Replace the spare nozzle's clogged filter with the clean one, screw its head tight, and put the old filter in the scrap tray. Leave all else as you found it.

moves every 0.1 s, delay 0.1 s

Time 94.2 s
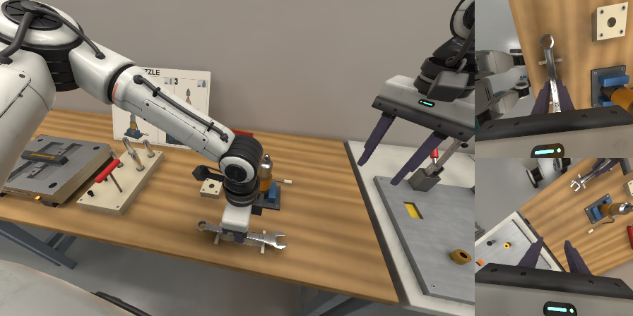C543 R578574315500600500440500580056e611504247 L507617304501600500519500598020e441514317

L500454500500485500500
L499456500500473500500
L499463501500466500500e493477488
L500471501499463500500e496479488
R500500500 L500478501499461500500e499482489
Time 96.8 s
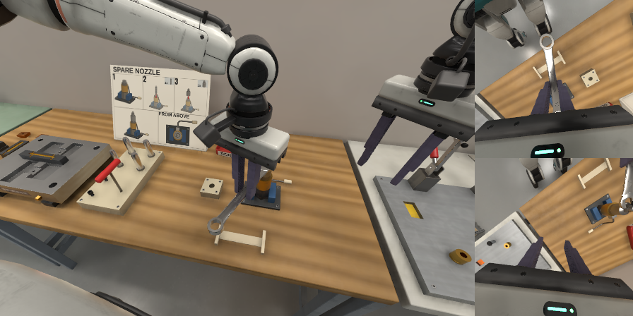C543 R578574315500600501440500580056e611504247 L509588313500600501418500557020e438497308

L502500505
L502499504
L502499504
L502499504
L502500504
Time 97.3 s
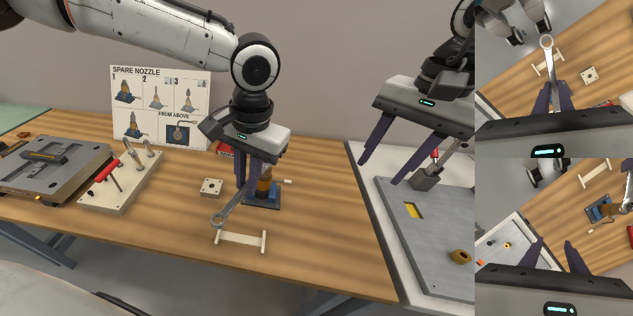C543 R578574315500600500440500580056e610504247 L510588316500600501418500557020e439498309

hold
L501499501
L501499500
hold
hold
L498500501500503500500
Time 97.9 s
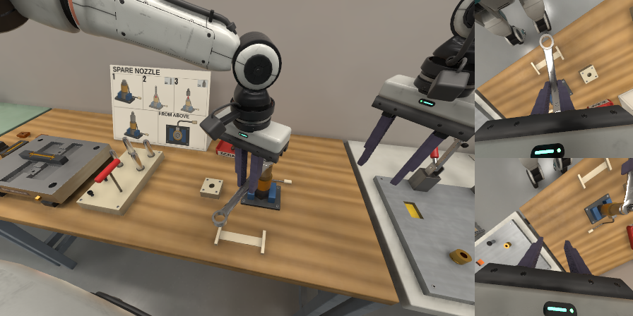C543 R578574315500600500440500580056e610504247 L510588317500600501418499557020e439498309

L496500502500506500500
L496499503500507500500
L496499503500507500500
L495500504500508500500
L494500504500508500500
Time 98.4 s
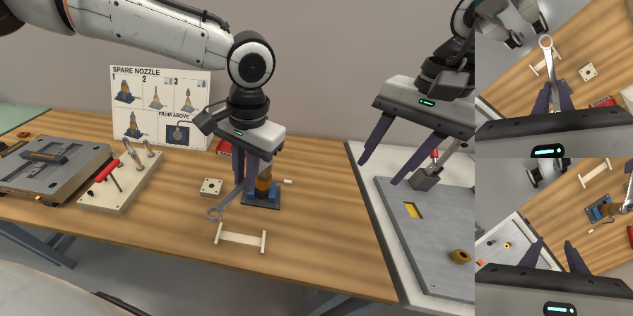C543 R578574315500600501440500580056e610504247 L508588318500600501423500564020e437499310

L494500505500508500500
L494500505500508501500e497500500
L495500505500508501500e498500500
L495500505501508501500e497502500
L494500506501508501500e496502500
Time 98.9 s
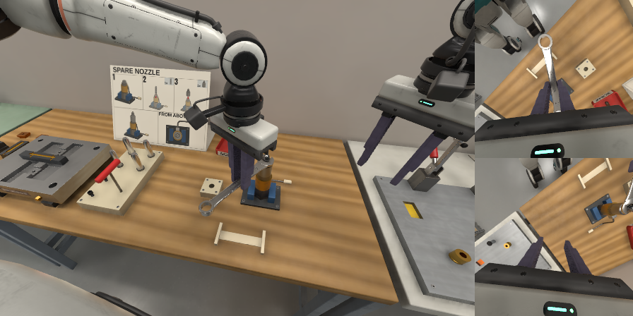C543 R578574315500600501440500580056e610504247 L506588320500600500432500574020e434501310

L494500507501509501500e496502501
L494500507501509500500e496503501
L494500507501508500500e495503500
L493500508501508501500e496502500
L493500508501508501500e497502501
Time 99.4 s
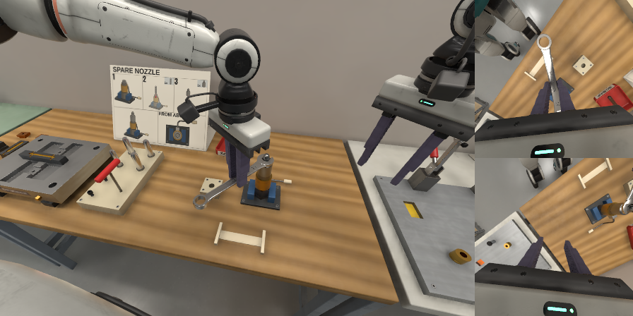C543 R578574315500600501440500580056e610504247 L504588322501600500442501582021e431502310

L494500508501507501500e498502501
L494500508501507501500e499502500
L495500508501507501500
L495500507501506501500
L494500508501506501500
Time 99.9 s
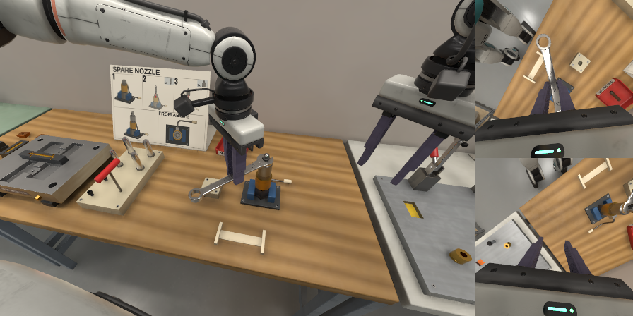C543 R578574315500600501440499580056e610504247 L503588324501600499450501587021e430503311

L494500509501506501500
L493501511502506502500
L499500501500499500500
hold
hold
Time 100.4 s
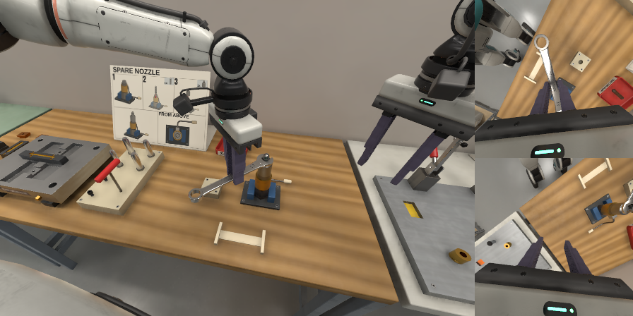C543 R578574315500600501440500580056e610504247 L503588323502600498451503587022e430504311

hold
hold
hold
L500501500501495500500
L500501498501490500500
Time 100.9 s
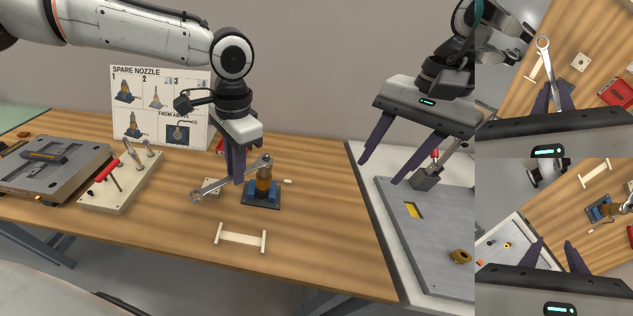C543 R578574315500600501440500580056e610504247 L503588323502600499448502585021e430504311

L496501492500493500500
L490501485
L487502480499503500500e488497495
L488507477499509500500e490498496
L498518478500520500500
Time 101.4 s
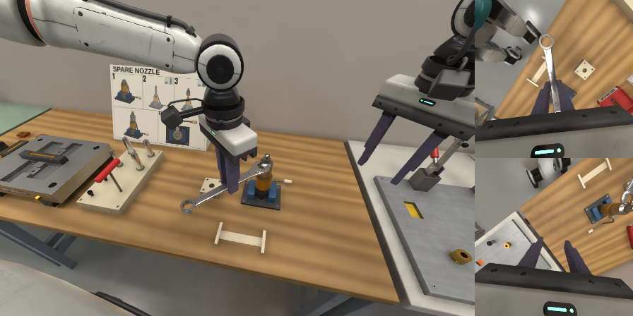C543 R578574315500600500440500580056e611504247 L499589316502600499446502584020e426503309

L508529480500531501500
L514536481500537501500
L516539482500537500500e526519514
L513542485500531499500e525519512
L509542489500523499500e522520510
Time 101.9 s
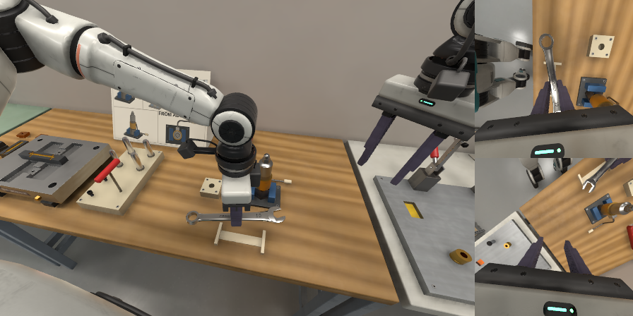C543 R578574315500600500440500580056e610504247 L504608306500600498504502600020e434510314

L505535494500513499500e515517507
L502526498500505499500
L501518500
L500512500500500500500
L500506500
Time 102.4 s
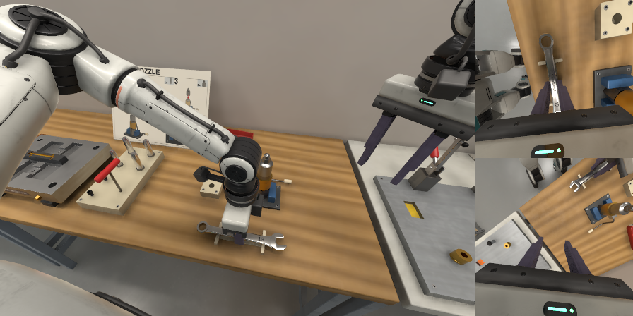C543 R578573315500600500440500580056e610504247 L506624303501600498521502598020e442519318

hold
hold
L499500500500500500526
hold
hold
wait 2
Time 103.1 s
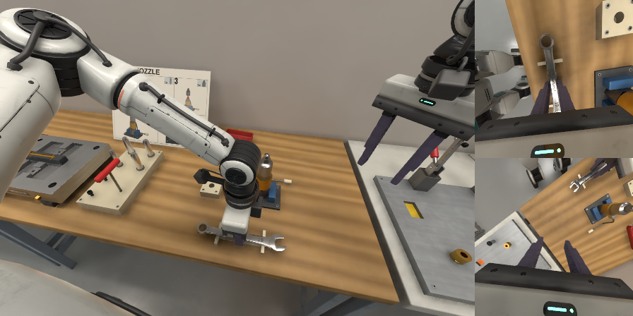C543 R578573315500600501440500580056e610504247 L506624303501600498522502598040e442519318

hold
L500499500
L500493500
L500484500
L500472500
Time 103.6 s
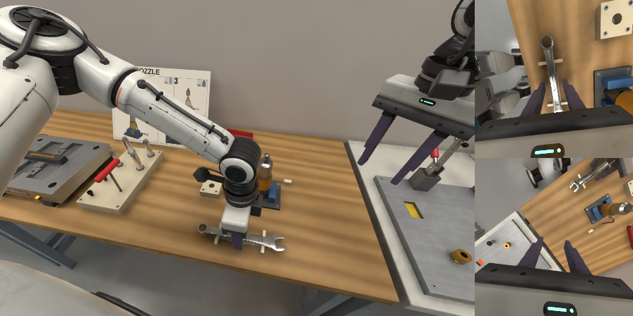C543 R578573315500600500440500580056e610504247 L506621303501600498521502598046e441518318

L498463500
L493459498e484477490
L487457496
L482458495
L478461493
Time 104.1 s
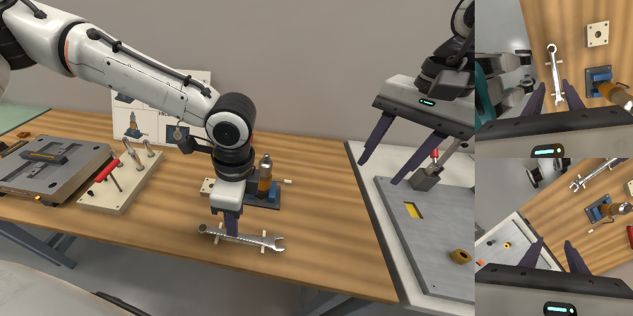C543 R578574315500600501440500580056e610504247 L501599302501600498521502598046e429507312

L477464493
L478467494e474489484
L483474495
L488482497
L494491499
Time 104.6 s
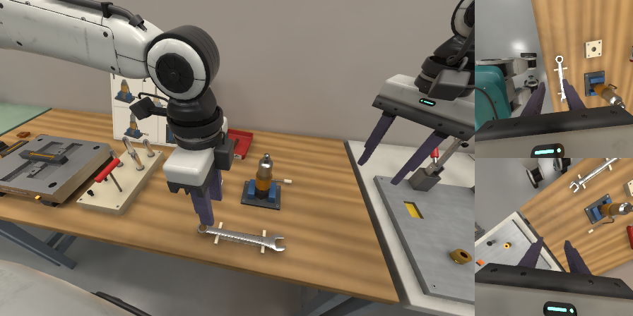C543 R578573315500600500440500580056e610504247 L491582299501600498522502598046e416502305

hold
hold
hold
hold
hold
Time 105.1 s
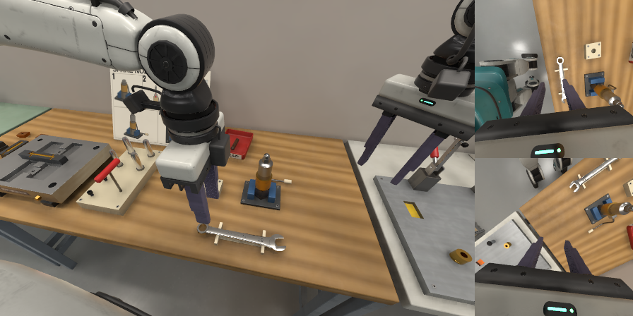C543 R578573315500600501440500580056e610504247 L490582299501600498522502598046e416502305

hold
hold
hold
hold
hold
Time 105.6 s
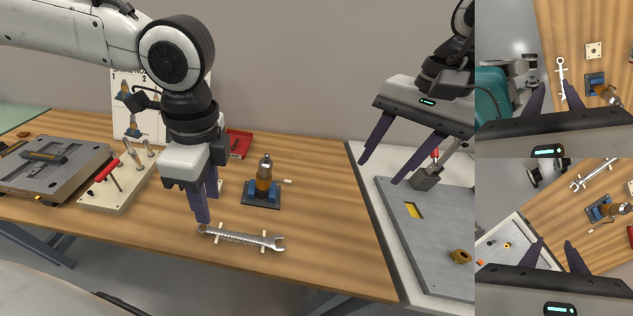C543 R578574315500600501440500580056e610504247 L490582299501600498521502598046e416502305

done
